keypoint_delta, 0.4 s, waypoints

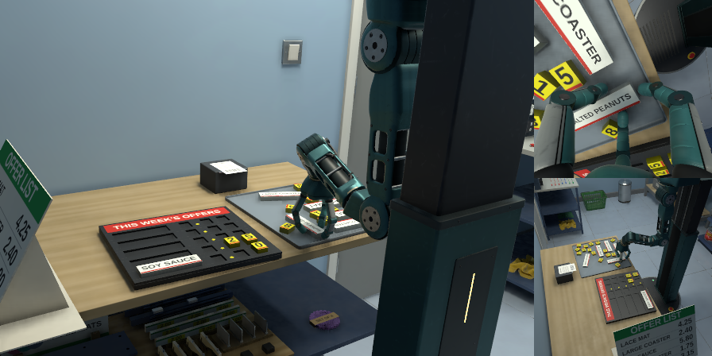R 159 573 1300, 0 100 0, -45 0 -89, 52, tips 0 -34 153, 30 17 153, -29 17 152. Base. Camera 1377, 2 32 95, 100 -5 0

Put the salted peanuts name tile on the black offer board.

R500500500491500482509500518t500511498i487492497m512493497 B500500500
